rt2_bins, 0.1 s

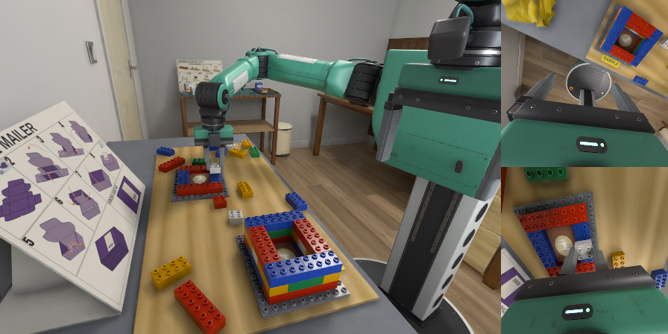R 529 -390 67, 0 0 -100, -95 32 0, 30. L 454 133 259, 0 0 -100, 0 -100 0, 110. Base. Camera 799 264 389, -47 -77 -42, -86 51 3

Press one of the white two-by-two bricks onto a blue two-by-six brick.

0 128 128 127 128 128 128 255 128 128 128 128 128 128 0 128 128 128
